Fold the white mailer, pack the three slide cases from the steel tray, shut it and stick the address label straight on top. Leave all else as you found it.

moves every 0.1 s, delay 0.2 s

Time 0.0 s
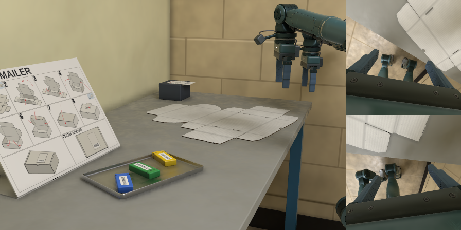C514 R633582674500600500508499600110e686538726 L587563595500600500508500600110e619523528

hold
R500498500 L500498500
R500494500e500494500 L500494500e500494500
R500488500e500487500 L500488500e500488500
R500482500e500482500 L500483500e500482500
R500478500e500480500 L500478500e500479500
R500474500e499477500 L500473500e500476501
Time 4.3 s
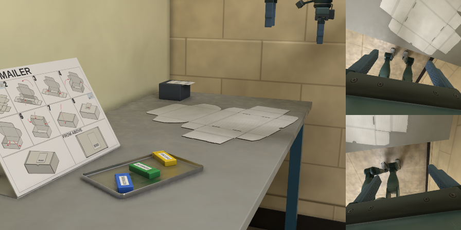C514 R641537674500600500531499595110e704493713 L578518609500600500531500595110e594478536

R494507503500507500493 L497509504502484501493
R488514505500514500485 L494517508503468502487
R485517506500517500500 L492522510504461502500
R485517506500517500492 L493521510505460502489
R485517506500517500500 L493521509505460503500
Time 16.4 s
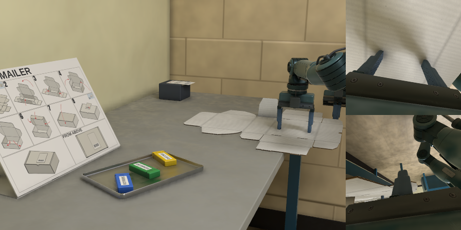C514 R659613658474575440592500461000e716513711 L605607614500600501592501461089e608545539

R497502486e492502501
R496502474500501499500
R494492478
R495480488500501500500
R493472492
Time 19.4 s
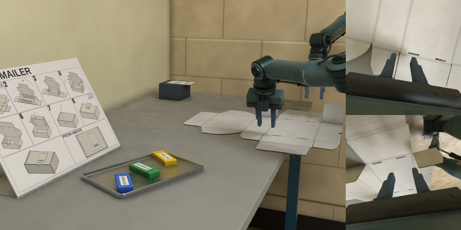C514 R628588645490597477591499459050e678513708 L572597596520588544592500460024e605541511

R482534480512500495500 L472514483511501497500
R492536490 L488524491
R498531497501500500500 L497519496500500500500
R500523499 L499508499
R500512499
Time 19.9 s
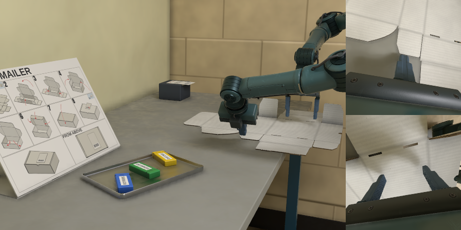C514 R617605635501600500591499459090e656523692 L556603587527575560591500459000e604541518

hold
hold
hold
hold
hold
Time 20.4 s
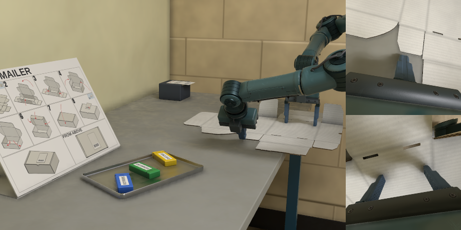C514 R617608635500600501591500459090e656524692 L556604586527575560591500459000e604541519

hold
L499501500
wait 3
R500507500501500505500
R500506501504500511500
R500506501506500515500
R500506501507500516500
R500506501506500515500
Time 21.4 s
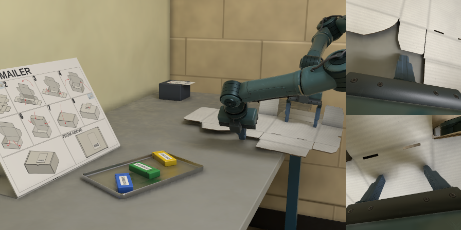C514 R617608635483598508590519460090e658525693 L556604587527575560591500459000e604541519

R499506501505500512500 L500501501
R499506501503500507500 L501501507
L503501514
L505500518
R499505501499500498500 L507500518
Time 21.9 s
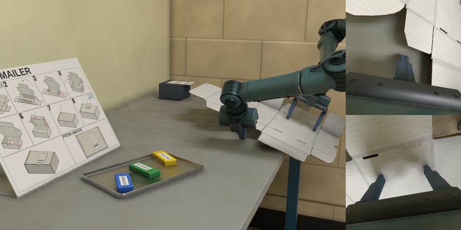C514 R617608635468594515585535462090e659528692 L557604589527575560591500459000e604542520

R500505501497500492500e497494501 L506499513
R500505501494500486500e495490501 L503495508
R500506501492500483500 L505487510
R500506501492500483500 L509480516
R500507500494500486500 L511480521
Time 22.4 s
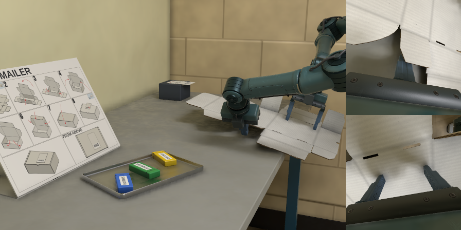C514 R617608635484598507590517460090e657524693 L560601596527575560591500459000e604542520

R500508500495500490500 L511485525
R500508500497500494500 L512492528
L513499530
L513507529
L512514526
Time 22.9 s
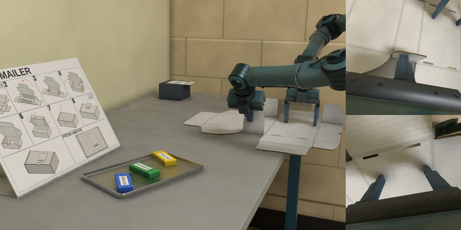C514 R617608635500600501591500459090e656523692 L567594609527575560591500459000e604542523

L511522521
L509525516
L506518508
L502506501
L500487487
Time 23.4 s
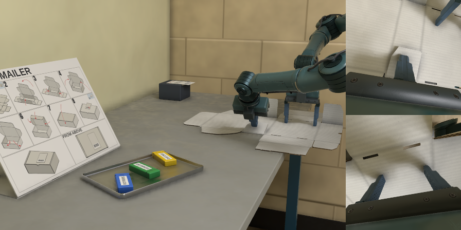C514 R617608635500600501591500459090e656523692 L572603619527575560591500459000e607545532

R499507501 L498472473
R493500504 L492466461
R485492509 L490471456
R474491515 L505484455
R470497518 L525497456
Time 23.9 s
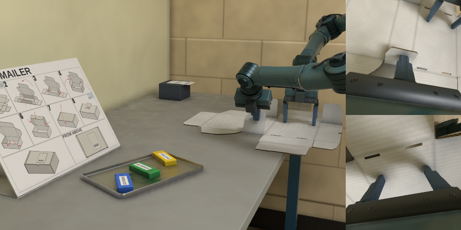C514 R614607637500600500591500459090e655522692 L570591604527576560591500460000e605542515

R478509513 L540506458e527506447
R490518506 L547510459
R498515502 L550512459500501500500
R500512501 L549512459
L547514460
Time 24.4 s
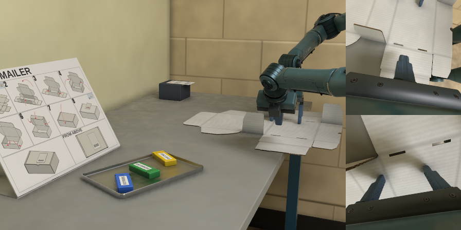C514 R605608642500600500591500459089e654522690 L589593581526576560591501459000e618542487

L545516462
L540521467
L533527473
L524532484
L514532494
